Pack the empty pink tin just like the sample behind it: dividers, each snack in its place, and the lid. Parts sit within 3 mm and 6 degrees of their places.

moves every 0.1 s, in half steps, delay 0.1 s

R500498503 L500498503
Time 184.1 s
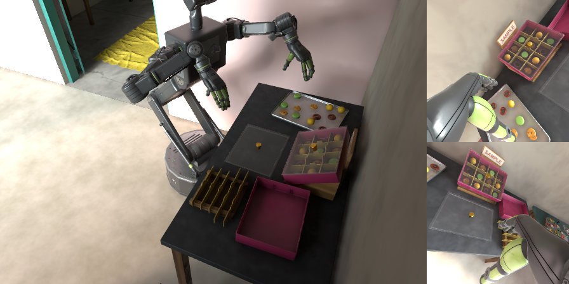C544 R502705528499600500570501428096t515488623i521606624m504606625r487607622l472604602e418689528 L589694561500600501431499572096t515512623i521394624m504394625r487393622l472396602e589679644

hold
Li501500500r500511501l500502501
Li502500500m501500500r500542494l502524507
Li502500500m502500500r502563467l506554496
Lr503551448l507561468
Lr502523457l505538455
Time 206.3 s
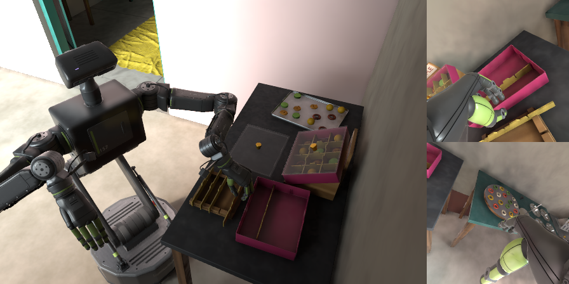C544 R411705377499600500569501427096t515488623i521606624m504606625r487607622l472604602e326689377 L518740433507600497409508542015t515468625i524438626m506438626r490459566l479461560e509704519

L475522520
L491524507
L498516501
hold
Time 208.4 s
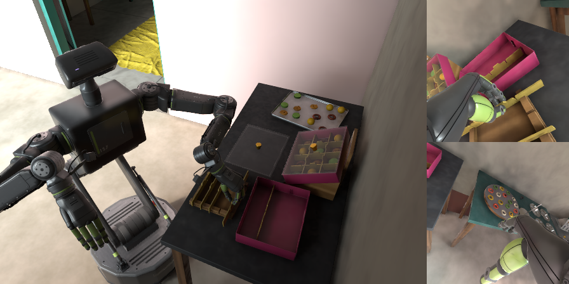C544 R411705377499600500569501427096t515488623i521606624m504606625r487607622l472604602e326689377 L515752435507600497409507542000t515461625i525446627m506446626r490459566l479461560e509710521

Lt500494497i498503497m500503497r500500499l500500499
Lt501489496i498505497m500505497r500500497l500500497
Lt501488496m500505497
L498496501i499505498m500505498r500500497
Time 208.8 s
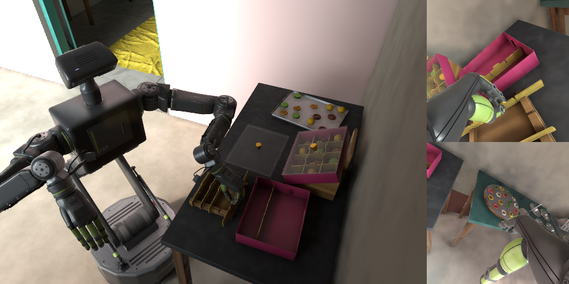C544 R411705377499600500569501427096t515488623i521606624m504606625r487607622l472604602e326689377 L514752436507600497409507542000t515460624i523446626m506446625r490460564l479461557e509710521

L498480501i499506498r500500497l501499498
L498462501l501499498
L498448501m499506497r500500497l501499498e503476498
L503444500l500500498e503468495
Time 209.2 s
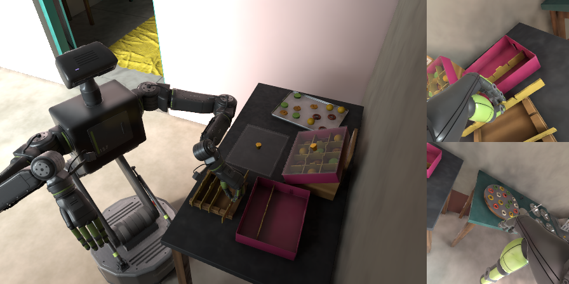C544 R411705377499600500569501427096t515488623i521606624m504606625r487607622l472604602e326689377 L514747436507600497409507542000t515460624i524446626m507446626r490460561l479460555e509708521

L514448492500498500500r500499497l500500498
L526458482500496500500
L546460464500492500500r500499498l500499498
L561462455500490500500
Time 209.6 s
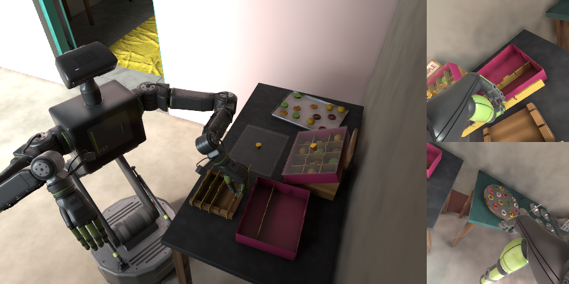C544 R411705377499600500569501427096t515488623i521606624m504606625r487607622l472604602e326689377 L521736431506600498408507539000t515460624i524446626m506446625r490459558l479459553e509702516

L560466456499490498500
L553472461500492497500r500499499l500499499
L554478463
L562486462
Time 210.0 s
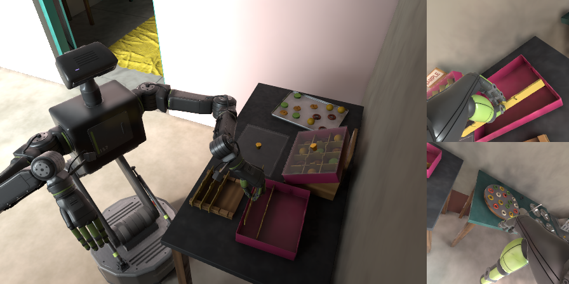C544 R411705377499600500569501427096t515488623i521606624m504606625r487607622l472604602e326689377 L533730421507600499406507534000t515460624i524446626m506446625r490458557l478458551e507699506

L578498460499502498500e487488457
L586508458499506498500
L578516464
L560524473500504497500
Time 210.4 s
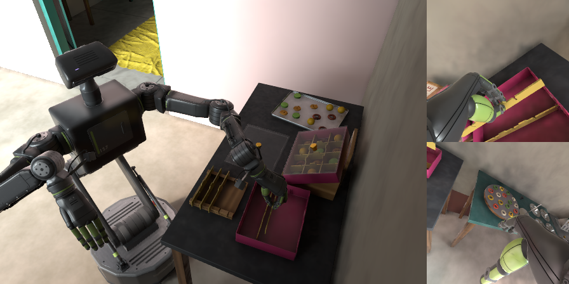C544 R411705377499600500569501427096t515488623i521606624m504606625r487607622l472604602e326689377 L551732412506600499407506536000t515460624i524446626m506446625r490458556l478458551e503697495

L535526486
L513524495
L504514502
hold
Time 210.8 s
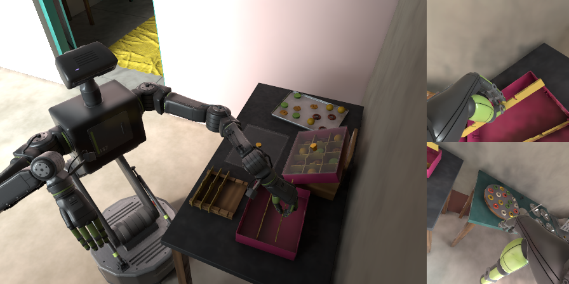C544 R411705377499600500569501427096t515488623i521606624m504606625r487607622l472604602e326689377 L556737410507600499407507537000t515460624i524446626m506446625r490458556l478458551e501699491

hold
L498498501
L498500501
L502508499
L503516498501500502500
